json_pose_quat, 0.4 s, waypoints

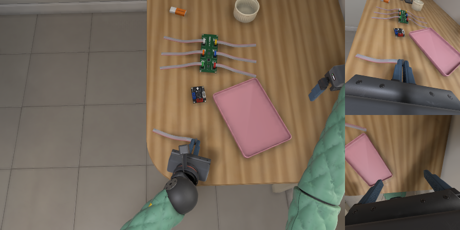R 808 -365 189, 0 0 -100, 0 -100 0, 110. L 762 20 52, 74 -35 -57, -42 -91 2, 5. Camera 524 123 928, 36 -5 -93, -16 -99 0
{"right": {"position": [0.808, -0.365, 0.189], "rotation": [0.001, 1.000, 0.000, -0.001], "gripper": 0.110}, "left": {"position": [0.762, 0.020, 0.052], "rotation": [0.108, 0.866, -0.185, 0.452], "gripper": 0.005}}

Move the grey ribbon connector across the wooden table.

{"right": {"rotation": [0.001, 1.000, 0.000, 0.000]}, "left": {"position": [0.749, 0.012, 0.031], "rotation": [0.114, 0.835, -0.190, 0.503], "gripper": 0.000}}
